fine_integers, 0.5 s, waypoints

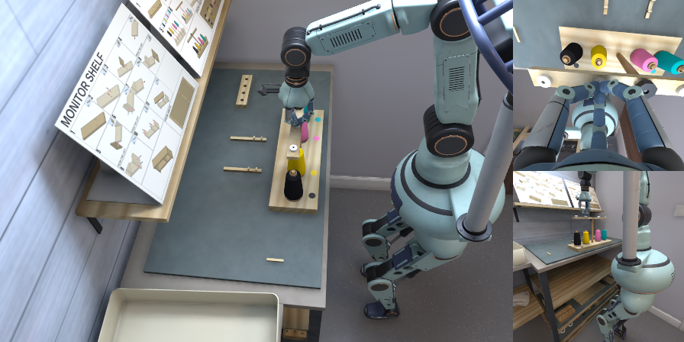R 390 -22 1141, 1 0 -100, -49 -87 -1, 0, tips 0 -5 145, 6 5 145, -6 5 145. Base. Camera 374 858 2053, 10 -61 -79, -99 -7 -8
38977,-2218,114143,-30336,8033,-196,0,0,-505,14537,589,507,14525,-580,535,14517,0,0,0

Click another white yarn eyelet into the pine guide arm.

38974,-2338,115787,-30380,8031,-80,3769,0,2252,12695,-2578,-1479,11692,2605,-1462,11682,3,10,-2
